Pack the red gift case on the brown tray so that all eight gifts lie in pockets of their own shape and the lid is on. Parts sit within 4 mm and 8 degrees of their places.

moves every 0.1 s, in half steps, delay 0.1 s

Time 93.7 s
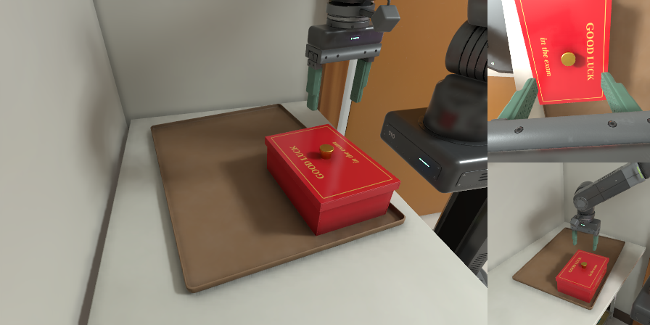C535 R537557374500600500406500467080e604438395

hold
hold
hold
hold
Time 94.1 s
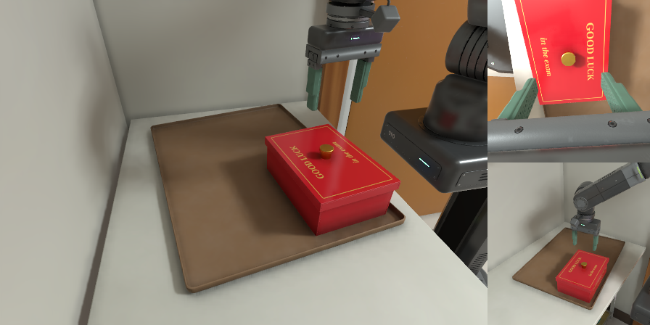C535 R537557374500600500406500467080e604438395

hold
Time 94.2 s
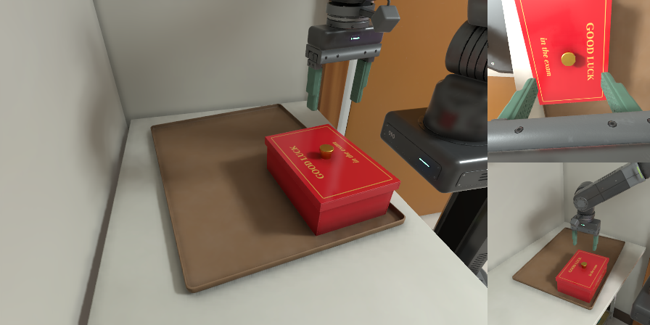C535 R537557374500600500406500467080e604438395

hold
hold
hold
hold
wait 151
done
